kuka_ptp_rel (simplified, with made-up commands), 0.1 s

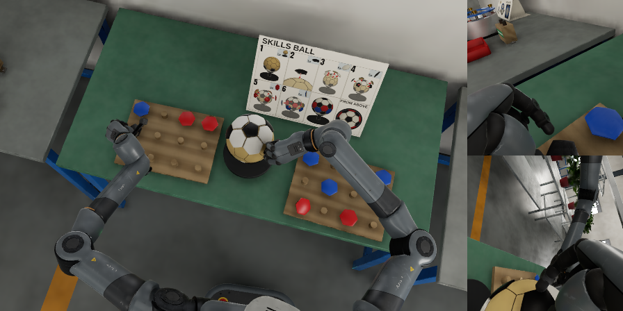R joints 63 47 -46 94 118 -66 -94, 584 19 1018, 36 49 -79, -68 72 14, 13, tips 16 26 123, 25 67 124, 6 45 63, -14 43 56. L joints 38 78 -60 89 38 -53 123, 649 506 852, 37 -17 -91, -33 -94 4, 17, tips 17 -23 124, 26 -69 125, 6 -44 75, -13 -40 67. Torso joints 625. Base. Camera 103 66 2334, 32 5 -95, 14 -99 0

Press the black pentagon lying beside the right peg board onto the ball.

R: PTP_REL {A1 1.20, A2 -0.33, A3 -1.71, A4 -0.64, A5 -0.08, A6 0.19, A7 1.63}
R: GRIP(0.0)
L: PTP_REL {A1 0.15, A2 -1.39, A3 -0.33, A4 -1.11, A5 -1.31, A6 -0.48, A7 1.04}
L: GRIP(16.4)
SET_torso({t1 1.2})
